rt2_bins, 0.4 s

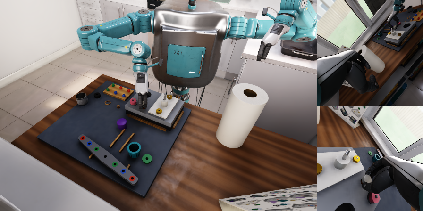R 475 -165 100, 0 0 -100, 99 11 0, 23, tips 15 27 124, 24 65 125, 6 65 125. L 330 298 280, 0 0 -100, -87 50 0, 12, tips 17 -27 106, 18 -66 108, 7 -43 74. Base. Camera 1066 -28 650, -72 -9 -68, -14 99 2

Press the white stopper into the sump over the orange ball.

0 129 127 120 128 126 130 234 128 128 128 128 128 128 128 128 128 128 128 128 128 128 128 221 128 128 128 128 128 128 128 128 128 128 128 128
